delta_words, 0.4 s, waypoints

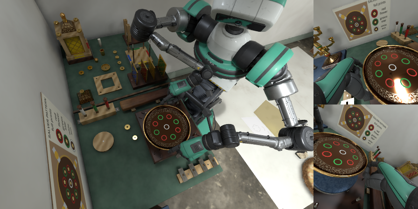R 127 690 416, -18 98 -12, -95 -20 -23, 0, tips 33 78 95, 27 109 121, 5 40 64, -10 37 58, -22 37 54. L 149 675 196, -18 93 31, 86 0 51, 56, tips 8 -1 124, 11 -99 124, 6 -44 67, -10 -41 60, -22 -40 54. Base. Camera 805, 7 86 50, 100 -8 0

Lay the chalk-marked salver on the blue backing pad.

R right 22 down 7 away 10 tipaway 0 open 1i515499499m500500500r500500500l500500500 L right 9 down 9 away 24 tipaway 1 cw 4 close 14t507499501i504510502m500500500r500500500l500500500 B500500500
